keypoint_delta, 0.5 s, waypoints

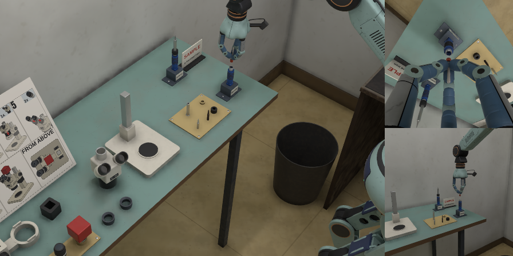R 167 1187 1480, -1 100 0, -44 0 -90, 2, tips 0 -9 146, 8 4 147, -7 4 146. Camera 2156, 2 72 69, 100 -3 0

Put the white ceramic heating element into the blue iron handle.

R500512500499500496503500504t500505498i494496497m505497497
